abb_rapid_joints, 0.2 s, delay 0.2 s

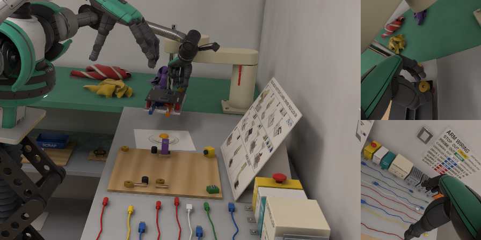R joints 12 98 35 94 97 -95 9, 393 -472 455, 0 0 -100, 100 0 0, 96, tips 15 -12 123, 21 106 124, 4 106 125, -13 107 122, -28 104 102. L joints 111 66 -118 78 -112 99 -57, 470 557 139, 1 0 -100, 39 -92 1, 31, tips 16 -24 125, 24 -70 125, 7 -70 125, -10 -40 62, -22 -40 55. Torso joints 295. Base. Camera 565 -1638 713, -4 95 -31, 99 7 8
T_ROB_R: MoveAbsJ [12.3,98.0,35.0,94.2,97.4,-95.1,8.8], vmax, fine, tool0;
T_ROB_R: g_MoveTo 96.0;
T_ROB_R: Set_thumb [15.0,-12.0,123.1];
T_ROB_R: Set_index [21.1,105.7,124.2];
T_ROB_R: Set_middle [4.0,106.2,125.3];
T_ROB_R: Set_ring [-12.5,106.7,121.6];
T_ROB_R: Set_little [-28.2,104.4,102.2];
T_ROB_L: MoveAbsJ [110.9,66.0,-118.3,77.7,-111.5,98.6,-56.7], vmax, fine, tool0;
T_ROB_L: g_MoveTo 31.2;
T_ROB_L: Set_thumb [16.2,-23.6,124.6];
T_ROB_L: Set_index [23.7,-69.6,125.2];
T_ROB_L: Set_middle [6.7,-70.0,125.3];
T_ROB_L: Set_ring [-9.6,-40.1,61.6];
T_ROB_L: Set_little [-21.8,-40.5,55.2];
Set_torso [295.1];
Set_base [0.0,0.0,0.0];

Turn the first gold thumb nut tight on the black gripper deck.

T_ROB_R: MoveAbsJ [12.3,98.0,35.1,94.2,97.4,-95.1,8.8], vmax, fine, tool0;
T_ROB_R: Set_thumb [14.9,-11.9,123.1];
T_ROB_R: Set_index [21.1,105.6,124.3];
T_ROB_R: Set_middle [3.9,106.2,125.3];
T_ROB_R: Set_ring [-12.6,106.7,121.6];
T_ROB_R: Set_little [-28.2,104.3,102.2];
T_ROB_L: MoveAbsJ [100.8,50.0,-112.5,44.0,-94.3,111.8,-34.6], vmax, fine, tool0;
T_ROB_L: g_MoveTo 25.4;
T_ROB_L: Set_thumb [14.9,-28.2,124.6];
T_ROB_L: Set_index [23.7,-66.5,125.2];
T_ROB_L: Set_middle [6.6,-66.0,125.3];
T_ROB_L: Set_ring [-9.9,-40.0,65.4];
T_ROB_L: Set_little [-20.9,-39.2,59.7];
Set_base [-0.1,0.0,0.0];
